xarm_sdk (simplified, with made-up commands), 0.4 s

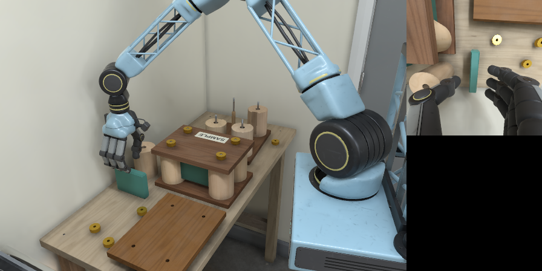R 706 -132 138, -1 0 -100, 26 97 0, 56, tips 0 -42 175, 30 37 178, 0 37 178, -30 37 178. Base. Camera 197 785 754, 23 -85 -47, -97 -25 -3
arm.set_servo_cartesian([705.6, -132.3, 137.9, -180.0, -0.4, 165.1])
arm.set_gripper_position(315)
arm.move_thumb(0.0, -42.3, 175.3)
arm.move_index(30.3, 37.1, 177.5)
arm.move_middle(0.0, 37.4, 177.5)
arm.move_ring(-30.3, 37.2, 177.5)
base.move(0.0, 0.0, 0.0)

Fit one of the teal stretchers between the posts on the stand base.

arm.set_servo_cartesian([704.5, -133.3, 131.2, -180.0, -0.4, 164.9])
arm.set_gripper_position(268)
arm.move_thumb(0.0, -37.6, 176.0)
arm.move_index(30.3, 33.8, 177.8)
arm.move_middle(0.0, 34.0, 177.8)
arm.move_ring(-30.3, 33.8, 177.8)
